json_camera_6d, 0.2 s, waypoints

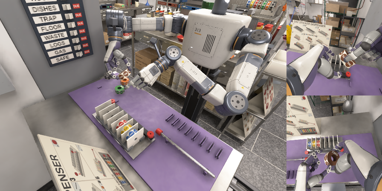R -92 -102 627, 56 79 26, -82 57 3, 51, tips 15 13 124, 24 78 125, 7 79 125, -10 42 56, -22 42 51. L -57 -55 630, -75 44 49, 29 -45 85, 46, tips 15 -5 124, 15 -88 126, 6 -44 74, -10 -40 66, -21 -39 60. Base. Camera 568, 4 -76 -65
{"right": {"position": [-0.092, -0.102, 0.627], "rotation": [0.123, 0.236, -0.964, -0.821, 0.570, 0.035], "gripper": 0.051, "thumb": [0.015, 0.013, 0.124], "index": [0.024, 0.078, 0.125], "middle": [0.007, 0.079, 0.125], "ring": [-0.010, 0.042, 0.056], "little": [-0.022, 0.042, 0.051]}, "left": {"position": [-0.057, -0.055, 0.630], "rotation": [-0.591, -0.779, -0.210, 0.290, -0.448, 0.846], "gripper": 0.046, "thumb": [0.015, -0.005, 0.124], "index": [0.015, -0.088, 0.126], "middle": [0.006, -0.044, 0.074], "ring": [-0.010, -0.040, 0.066], "little": [-0.021, -0.039, 0.060]}, "base": [0.000, 0.000, 0.000]}

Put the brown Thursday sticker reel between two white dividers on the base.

{"right": {"position": [-0.075, -0.075, 0.633], "rotation": [0.102, 0.240, -0.965, -0.824, 0.564, 0.053], "gripper": 0.037, "thumb": [0.016, 0.026, 0.123], "index": [0.023, 0.072, 0.125], "middle": [0.007, 0.071, 0.123], "ring": [-0.010, 0.042, 0.057], "little": [-0.022, 0.042, 0.051]}, "left": {"position": [-0.055, -0.063, 0.634], "rotation": [-0.565, -0.787, -0.249, 0.259, -0.455, 0.852], "gripper": 0.046, "thumb": [0.015, -0.005, 0.124], "index": [0.015, -0.088, 0.126], "middle": [0.006, -0.043, 0.074], "ring": [-0.010, -0.040, 0.065], "little": [-0.021, -0.039, 0.060]}, "base": [0.000, 0.000, 0.000]}
